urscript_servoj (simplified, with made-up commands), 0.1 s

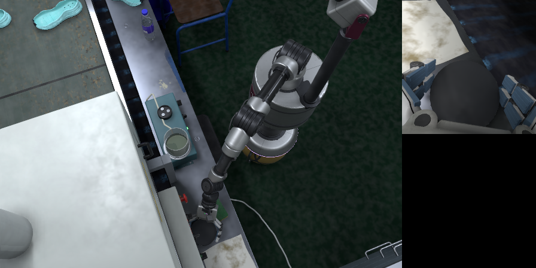R joints -34 84 55 112 18 53, 633 501 53, 42 64 -64, 83 -55 0, 120. Torso joints 69. Camera 686 672 1726, -12 -35 -93, -93 35 -1
servoj([-0.5978, 1.4608, 0.9634, 1.9472, 0.3171, 0.9221])
rq_move(0)
set_torso([0.069])

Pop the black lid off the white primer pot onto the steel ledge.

servoj([-0.5924, 1.4238, 1.0183, 1.9886, 0.3287, 0.8762])
